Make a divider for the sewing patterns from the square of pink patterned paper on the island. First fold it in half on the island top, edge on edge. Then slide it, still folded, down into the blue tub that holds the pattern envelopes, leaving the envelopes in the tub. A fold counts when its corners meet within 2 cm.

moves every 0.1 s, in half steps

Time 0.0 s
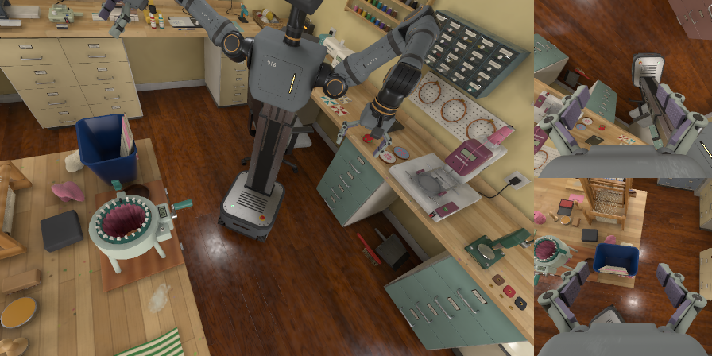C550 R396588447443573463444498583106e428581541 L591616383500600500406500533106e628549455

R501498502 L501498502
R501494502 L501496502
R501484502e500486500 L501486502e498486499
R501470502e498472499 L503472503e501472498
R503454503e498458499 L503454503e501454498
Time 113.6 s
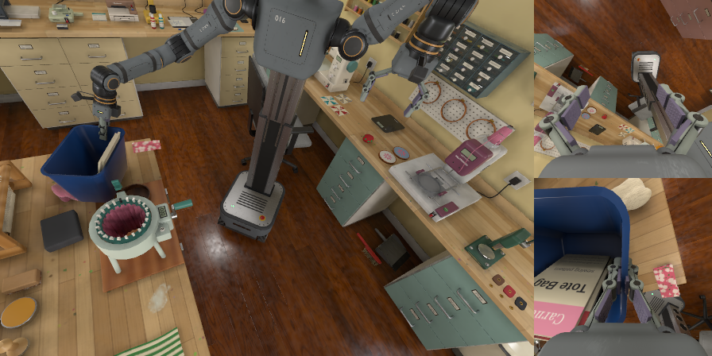C550 R372680428476595479495521598002e431623508 L591578383500600500406500533106e628511455

R470480549503484503500
R465486558505480506500
R462490564505478504500
R462492564505476506500
R466496563503472503500
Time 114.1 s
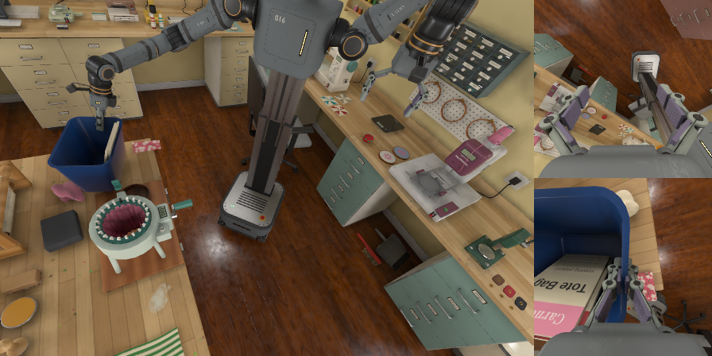C550 R365679438477595480481516597002e426616516 L591578383500600500406500533106e628511455

R471498560501468502500
R478502558499464502500
R481506555498464501500
R488514545498472501500
R496522532498480499500
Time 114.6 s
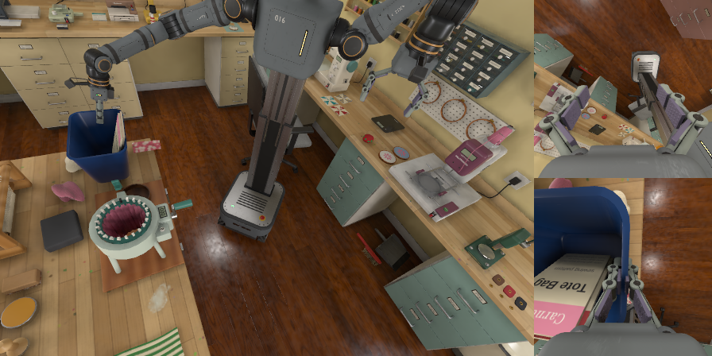C550 R360680449481595475459515590002e423608523 L590578383500600500406500533106e628511455

R502526520
R505528510
R505524504
R503518503
R504514501
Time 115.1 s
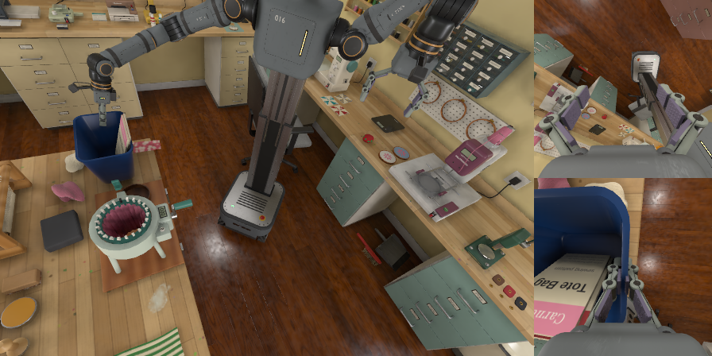C550 R360686451482595475455514588002e424611523 L590578383500600500406500533106e628511455

R503512503
hold
R506502502
R506498500496498499500
hold
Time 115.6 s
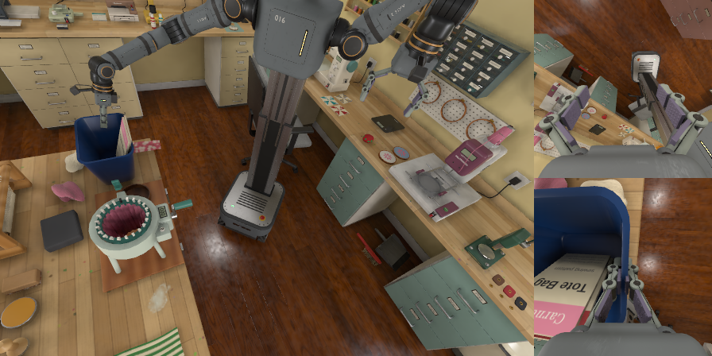C550 R360688451482595475455514588002e425612522 L590578383500600500406500533106e628511455

R504496501
hold
hold
R504498501
R504502501500500500534
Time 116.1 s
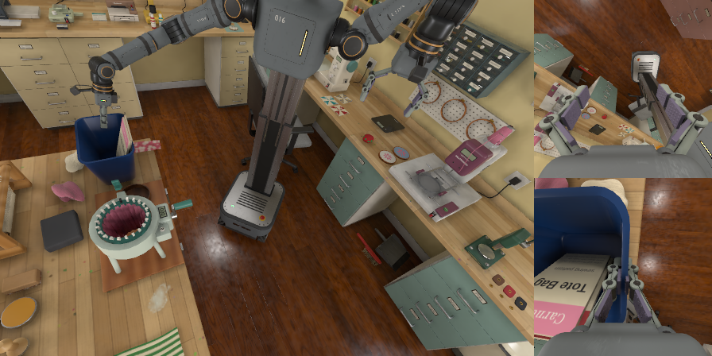C550 R360688451482595475454515588002e425612522 L590578383500600500406500533106e628511455

hold
hold
hold
hold
hold
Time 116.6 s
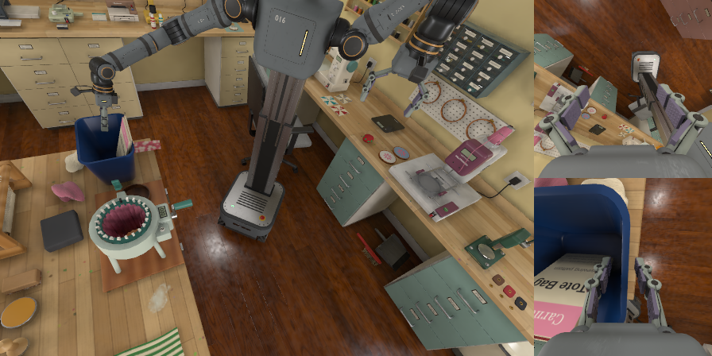C550 R360689451482595475454515588040e426613522 L591578383500600500406500533106e628511455

R501490502
R501458502
R501422502
R497406510503500505500
R492412519507498511500
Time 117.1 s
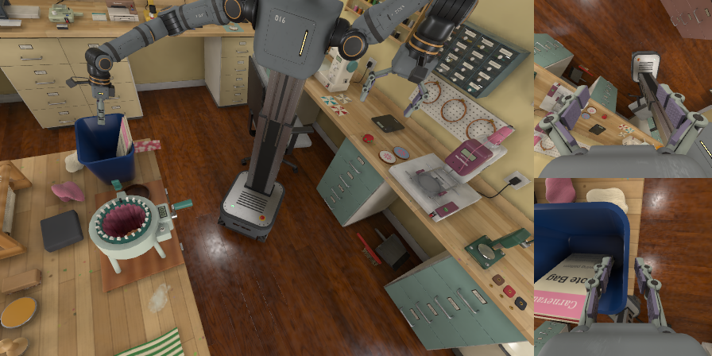C550 R359679452480595475454514588040e422606525 L591578383500600500406500533106e628511455

R484442533514494521500
R476470543520492531500
R470492551524490539500
R466500556527490542500
R465504558528490544500
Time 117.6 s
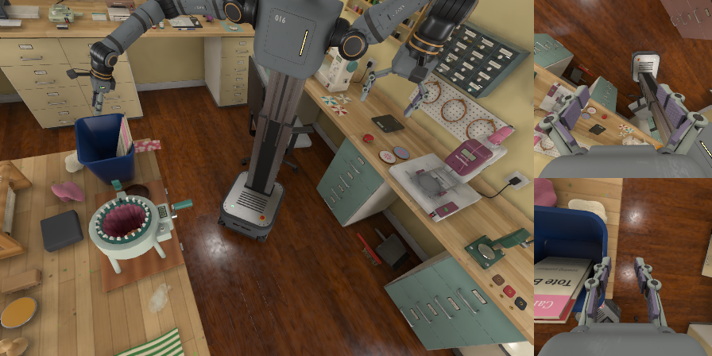C550 R353675460461591487449491586040e419592530 L591578383500600500406500533106e628511455

R466504556528488544500
R474504551526484544500
R480504544523480542500
R492504533521476540500
R501504523519470539500
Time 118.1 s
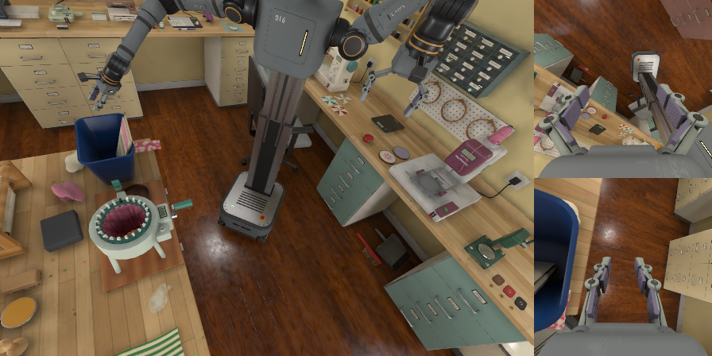C550 R349676469438578495446462575040e418588531 L591578383500600500406500533106e628511455

R510506516518468537500
R517508514516464536503
R527512508515462534503
R537516507515460532500
R551520505514458529500
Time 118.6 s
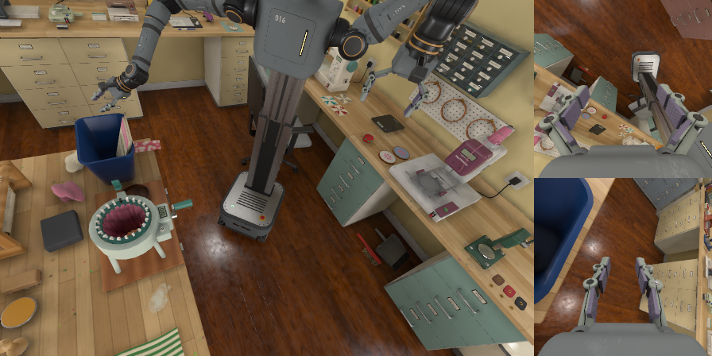C550 R352679471423563486441441556043e419588534 L591578383500600500406500533106e627511455

R561524506515456527500
R570526509515456527500
R580530512514456529500
R591534517513458531500
R600538520513460533503
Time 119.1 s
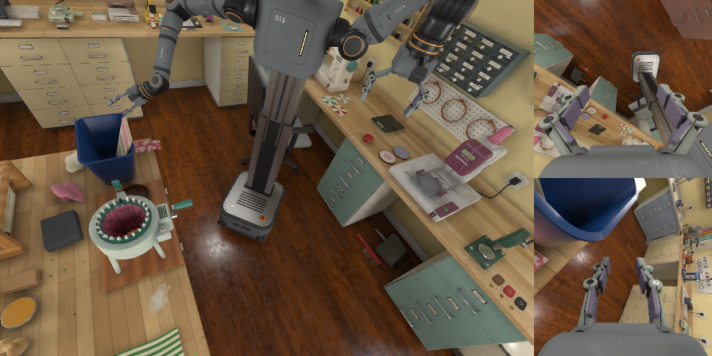C550 R367685472419550468442425532043e426597543 L591578383500600500406500533106e627511455

R609538519514464536500
R615540514514466538504
R616540502515466538500
R616540492516464536500
R614538483517462534500
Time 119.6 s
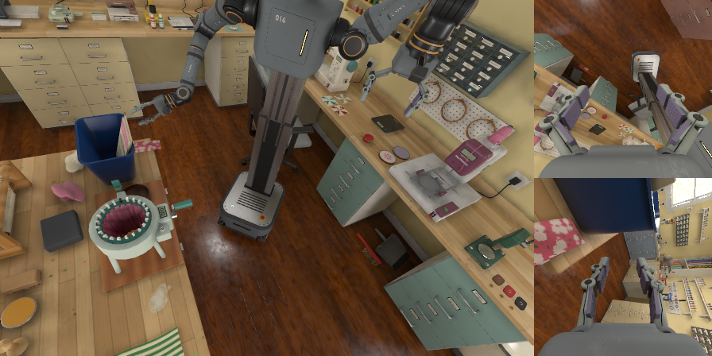C550 R388693474418534454457410511047e450616556 L591578383500600500406500533106e627511455

R611536480518458531500
R608534483518458529500
R606534489519456527503
R608532496516458528500
R604530501516462530500
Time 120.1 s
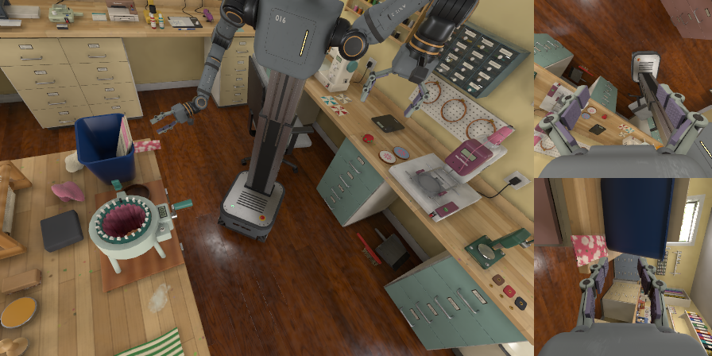C550 R409700470427524436476403491050e469625558 L591578383500600500406500533106e627511455

R581520502510472522500
R547512502
R518504501503492505500
hold
hold
